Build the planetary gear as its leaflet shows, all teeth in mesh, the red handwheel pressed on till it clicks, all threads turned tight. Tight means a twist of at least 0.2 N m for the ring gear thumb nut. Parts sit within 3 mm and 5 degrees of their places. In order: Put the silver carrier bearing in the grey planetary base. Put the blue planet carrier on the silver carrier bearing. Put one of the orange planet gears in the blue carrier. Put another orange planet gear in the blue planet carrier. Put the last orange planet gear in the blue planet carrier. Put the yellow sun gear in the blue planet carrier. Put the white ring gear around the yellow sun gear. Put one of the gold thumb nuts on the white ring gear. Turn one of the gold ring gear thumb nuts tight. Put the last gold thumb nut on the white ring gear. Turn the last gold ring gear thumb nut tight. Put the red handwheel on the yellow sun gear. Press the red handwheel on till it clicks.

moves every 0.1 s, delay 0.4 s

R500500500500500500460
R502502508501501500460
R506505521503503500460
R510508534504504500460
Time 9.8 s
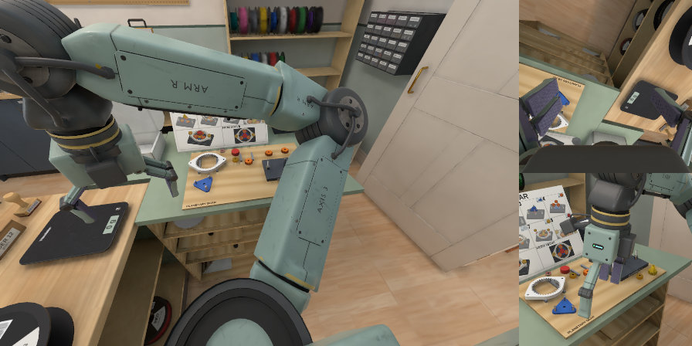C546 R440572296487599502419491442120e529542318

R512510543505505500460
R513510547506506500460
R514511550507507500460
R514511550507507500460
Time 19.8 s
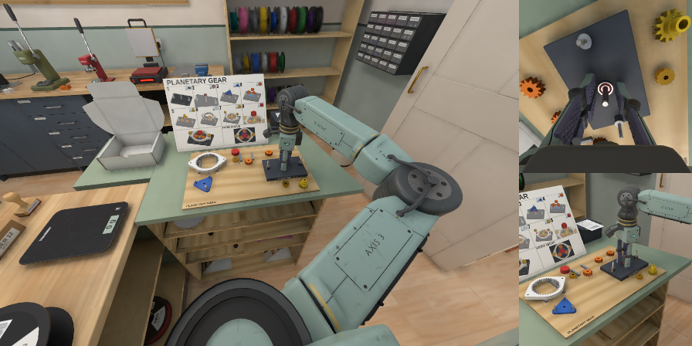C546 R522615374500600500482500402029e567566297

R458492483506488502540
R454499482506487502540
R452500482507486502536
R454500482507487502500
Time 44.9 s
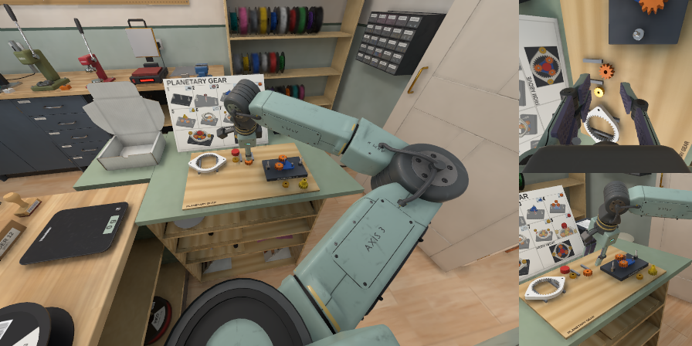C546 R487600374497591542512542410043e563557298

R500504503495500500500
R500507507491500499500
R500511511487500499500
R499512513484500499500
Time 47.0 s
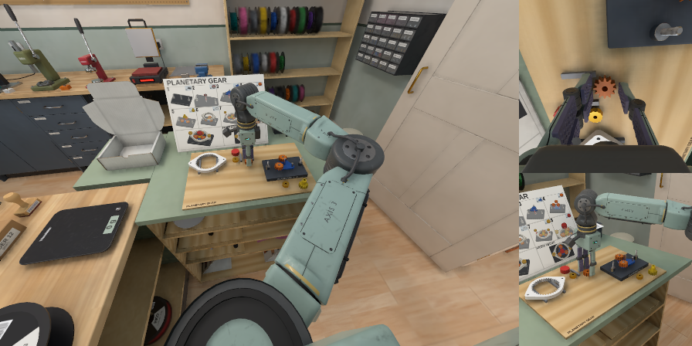C546 R486617384500600500511500401035e546564316

R500479500
R506471498500503500500
R518469495500509500500
R529475492500514500500
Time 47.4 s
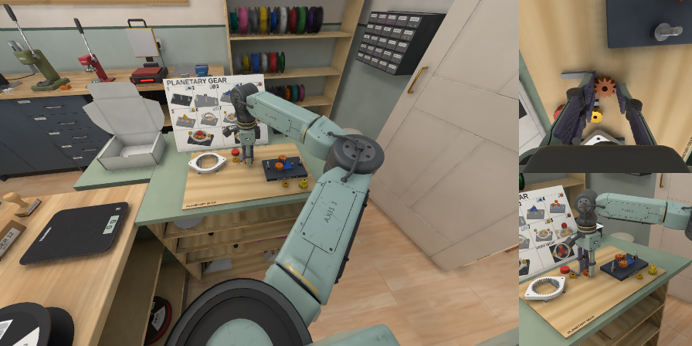C546 R486617384500600500511500401031e546564316

R534486490500516500500
R536493489500517500500
R536495489500517500500
R537495489499518500500
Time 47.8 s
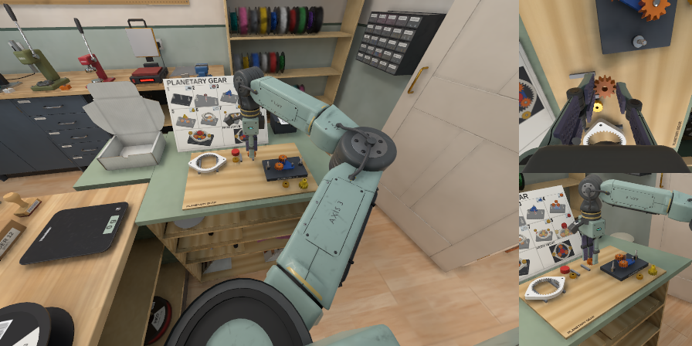C546 R492605382500600500502500400031e547559314

R537495489499518500500
R538495489500518500500
R537495489500517499500
R531497491500515499494
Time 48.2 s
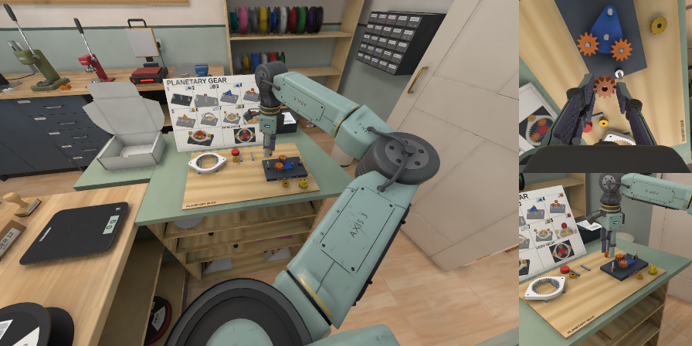C546 R508601378500600501476500403031e557556305

R521503494499510500500
R512506497499505500500
R506505499500503500500
R503502499
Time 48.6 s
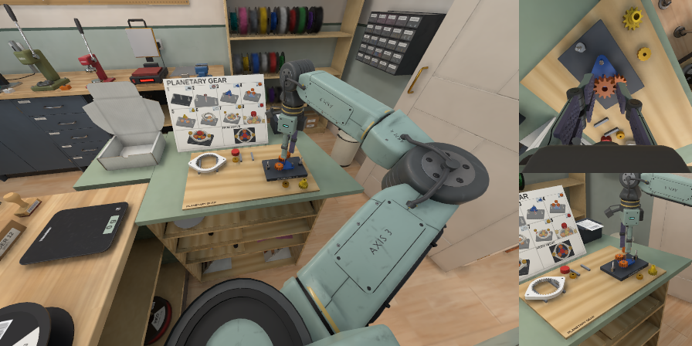C546 R524599373500600500451500413031e564554295

R502501499500501500500
hold
hold
hold
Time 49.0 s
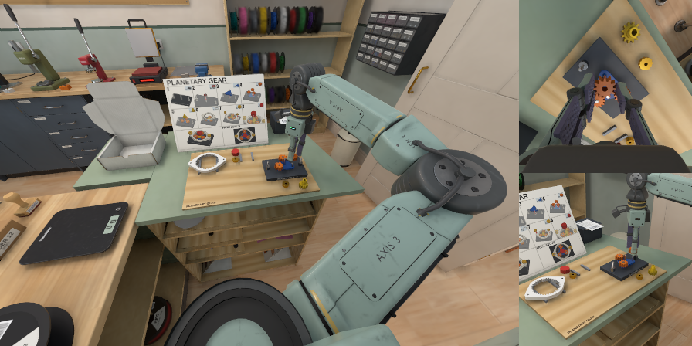C546 R529601372500600500444500417031e567555291

hold
R500505500
R500510500
R501511500
R500509500
R500507500
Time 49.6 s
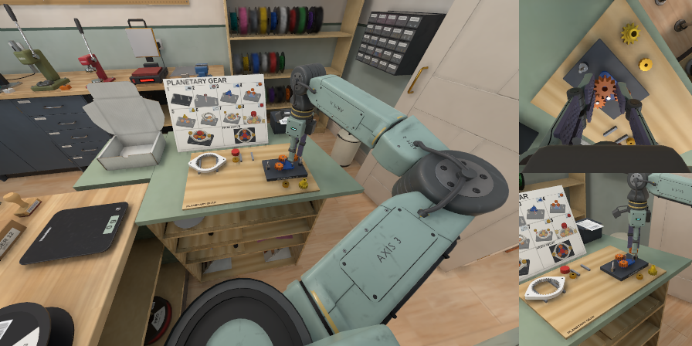C546 R529601372500600500444500417031e567555291

R500507500
R500508500
R499509500
R500508500
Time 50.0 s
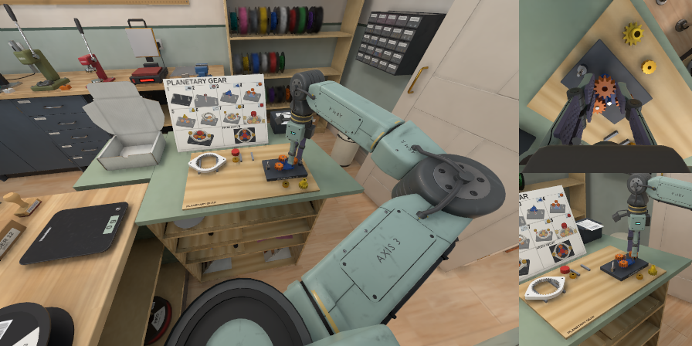C546 R529605372500600500444500417031e568557291

R500506500
R500503500
R500501500
hold
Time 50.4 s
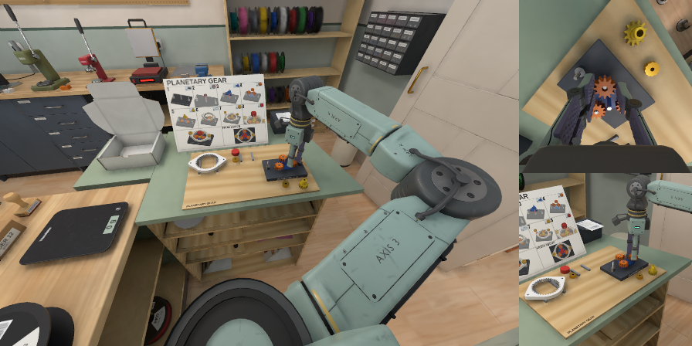C546 R529609372500600500444500417031e568559291

hold
R500501500500500500510
R500501500500500500508
hold
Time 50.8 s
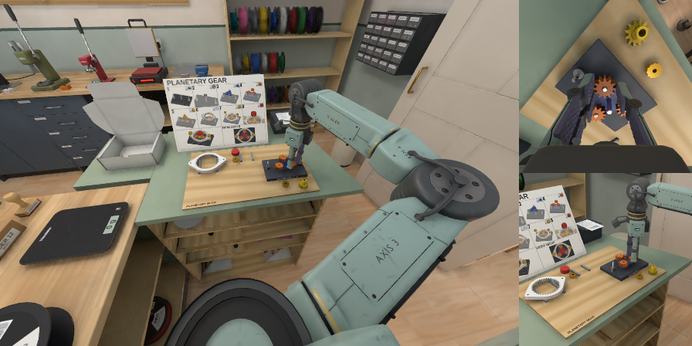C546 R529611372500600500444500417031e569559291

hold
hold
hold
hold
hold
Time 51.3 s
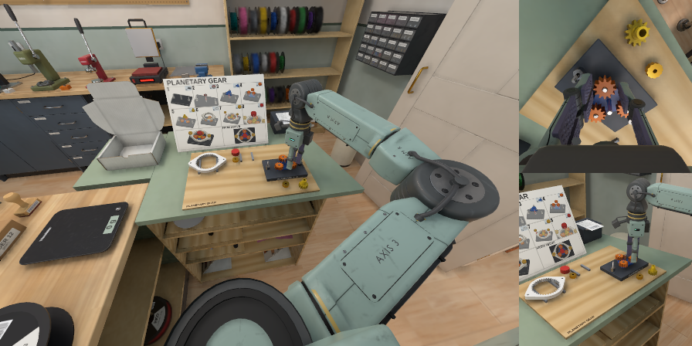C546 R529611372500600500444500417039e569559291

R500485498501500499500
R501471493503500499489
R504473476509500496500
R507483460514500494500
R509488452517500493500e524497435
R509489452517500493500e519501434
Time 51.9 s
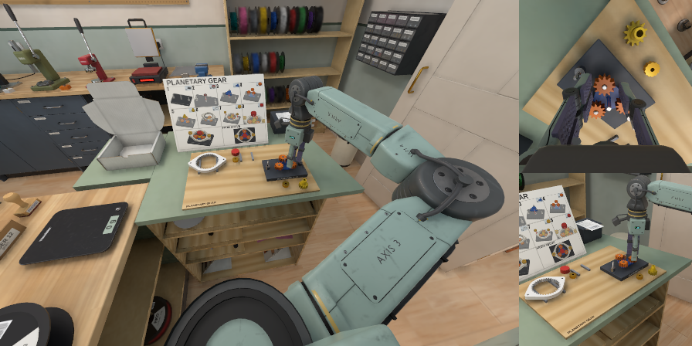C546 R529606371500600501444501417039e569558290

R507492461514500495500e511501445
R505494472510500496500e507502458
R503497485
hold
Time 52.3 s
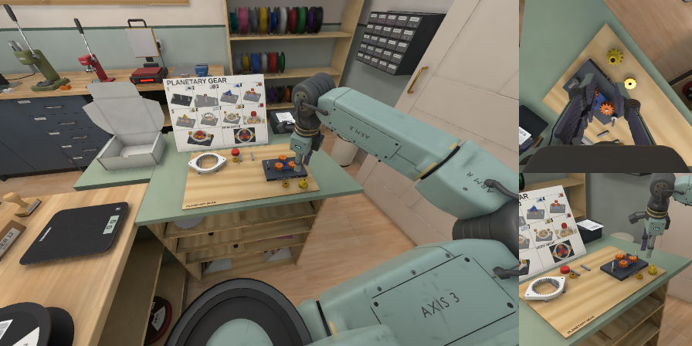C546 R532599354509597523445525420028e576553270

R500501500500500500500
R500501500500500500500
R500500500
R500501501499500500500
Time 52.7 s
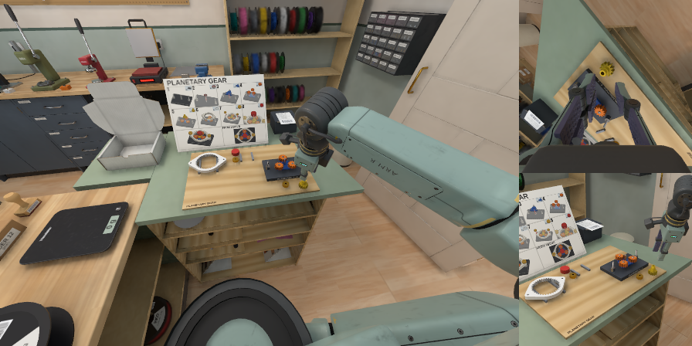C546 R534596343514592535446537424028e580554251

R501505504496500502500
R502509507492500503500
R504514509489500505500
R505516511487500506500
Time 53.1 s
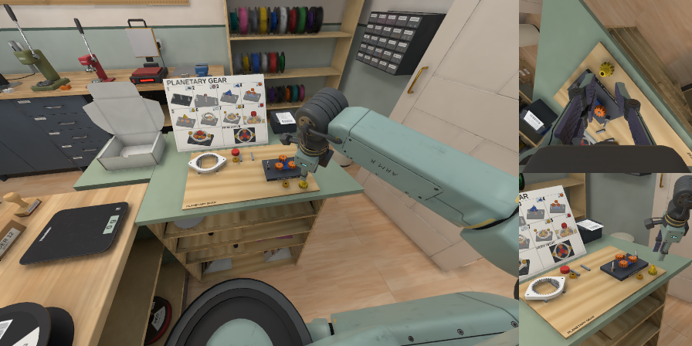C546 R534596343514592535446537424028e580554251

R505517513486500506500
R505518513485500505500
R504520510488500505500
R503521508491500504500
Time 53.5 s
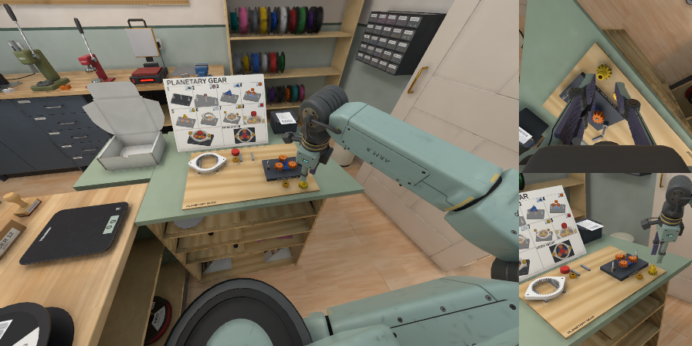C546 R536601346509597523445524420028e580555257

R502518504
R500514501499500500500
R500508500
hold
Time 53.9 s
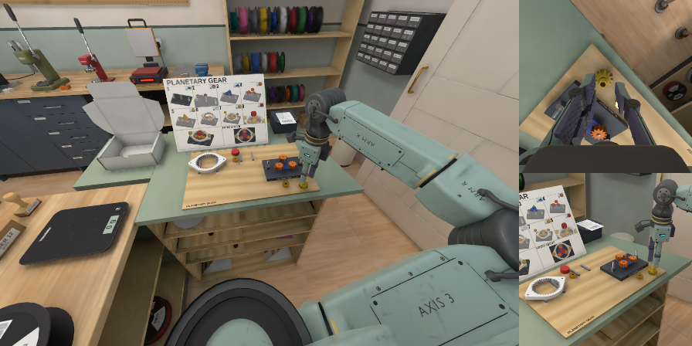C546 R538610351501600503444502417028e578558269

hold
hold
R500499500500500500487
hold
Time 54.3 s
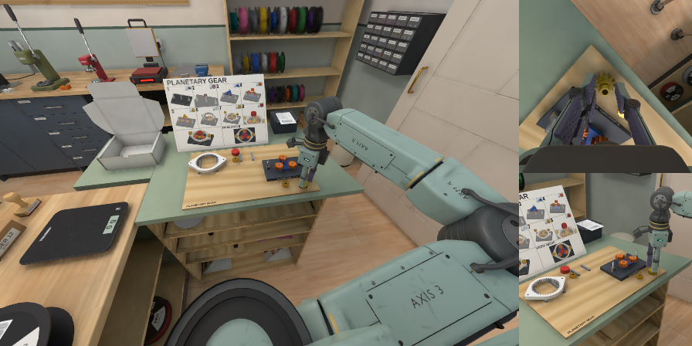C546 R538615352500600500444500417028e578561272

R500500500
hold
hold
R500500500500500500497
R500492500
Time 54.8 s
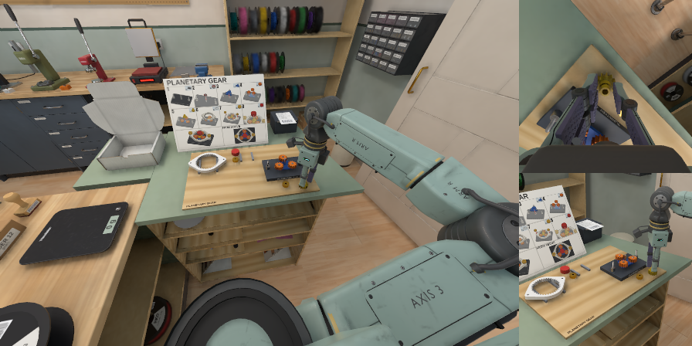C546 R538615352500600500444500417019e578561272

R500478500
R494469509500502500500
R483470525500505500500
R474476536500507500500
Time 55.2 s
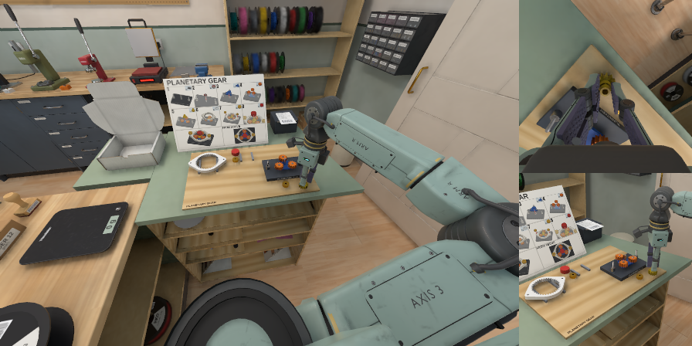C546 R538614352500600500444500417017e578561272

R471481541500508500500
R476488535500507500494
R483497524500505500500
R490502515501503500500
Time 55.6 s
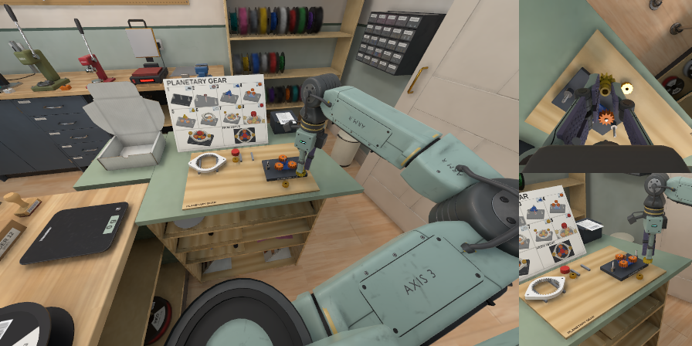C546 R533602360500600500440500420017e574555277

R495502508501502500500
R498501504
R499501502
hold
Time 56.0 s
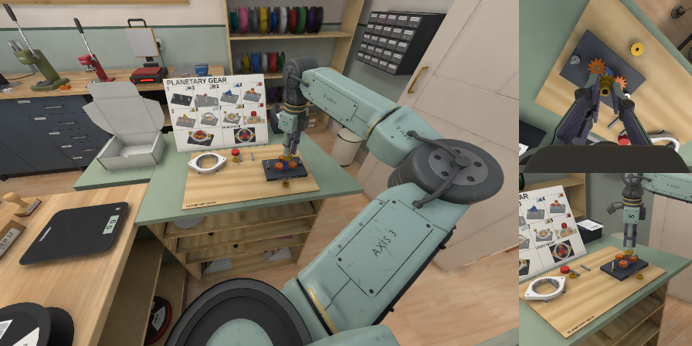C546 R523598373500600499432499426016e564551293

hold
hold
hold
R500502500
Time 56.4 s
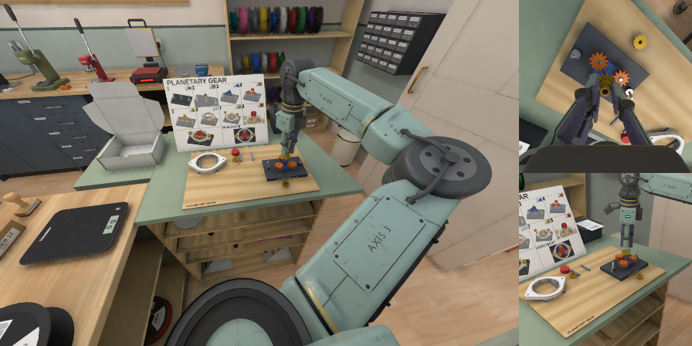C546 R522599374500600500432500427016e563552295

R500504500
R500506500500499500500
R500507500
R500508500
R500509500
R500509500
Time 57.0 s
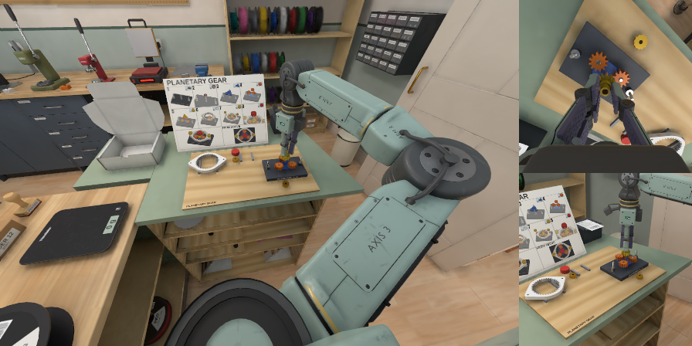C546 R522600374500600500432500427016e563552295

R500508500
R500507500
R500507500
R500507500
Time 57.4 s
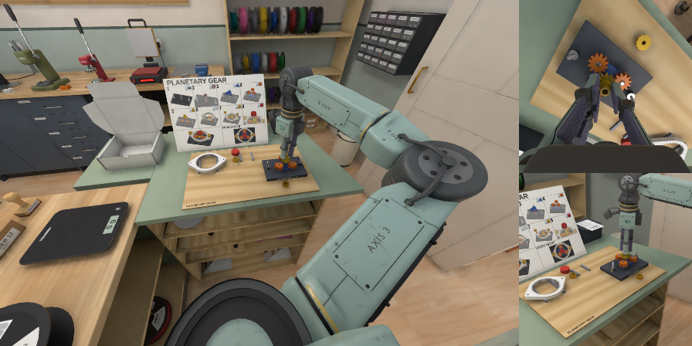C546 R522603374500600500432500426016e564554295

R500506500
hold
hold
hold
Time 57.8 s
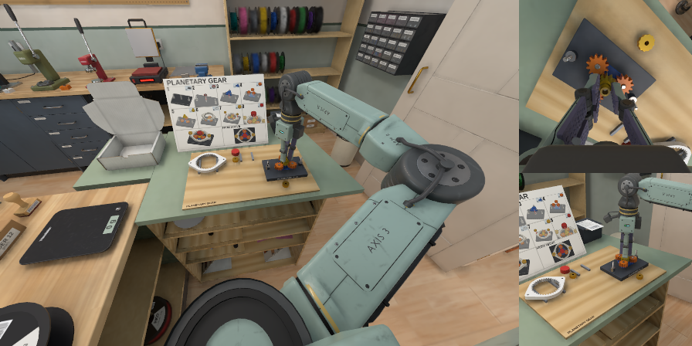C546 R522607374500600500432500426016e564555295

hold
R500501500500500500510
R500501500500500500508
hold
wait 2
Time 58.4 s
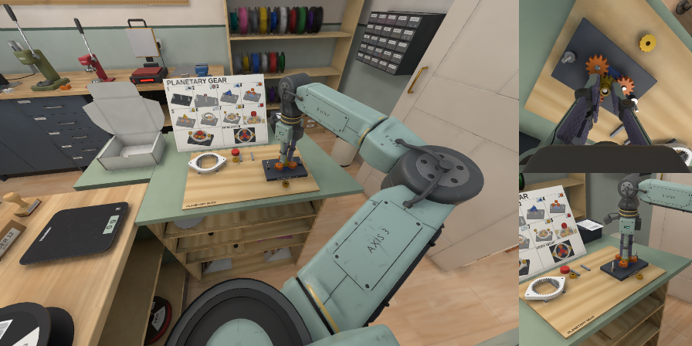C546 R522608374500600500432500426016e565556295

hold
R498487500
R494475499501498500540
R479475499504492501540
R464484498506487502540
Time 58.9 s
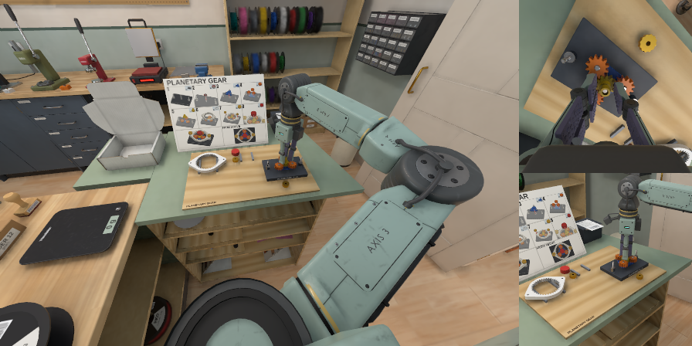C546 R522608374500600500432500426025e565556295

R457492498507485501540
R456497498508484501540
R457499498508484501540
R457500499508484501540
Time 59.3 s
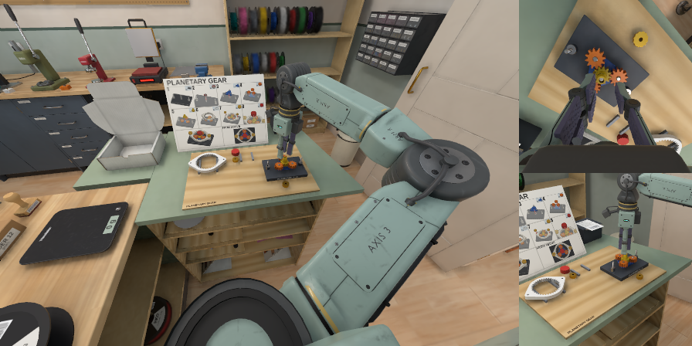C546 R518600374499600503436501423032e563553295

R455499498508484500540
R456499498508485500540
R456499498508485500536
R457499498508485499500
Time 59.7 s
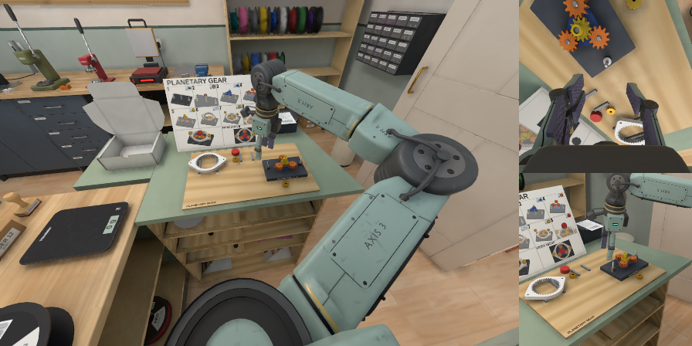C546 R499598373496599514456510411066e561552298

R456499498509484499500
R457499498509485498500
R457499498509485498500
R458499498509486498500
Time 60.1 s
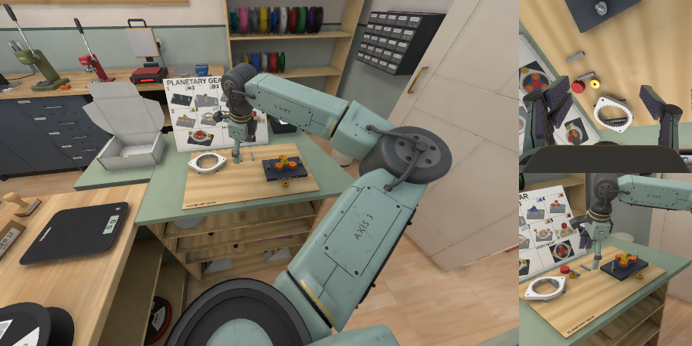C546 R479598372492597524478522405101e556552304

R466499499507489498500
R475499499505492498500
R488500499503496499500
hold
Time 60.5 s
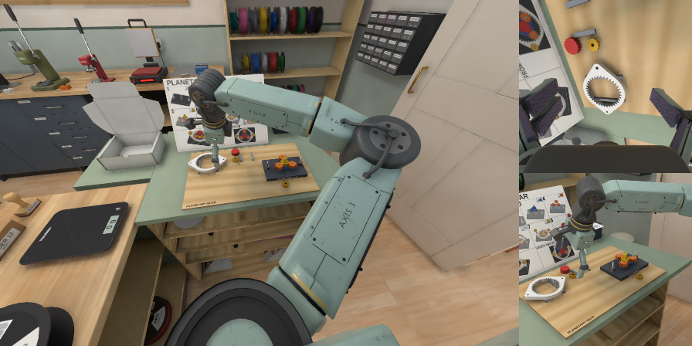C546 R460597371488593535502535406120e548551310

hold
R500500500
hold
R499502502498499499500
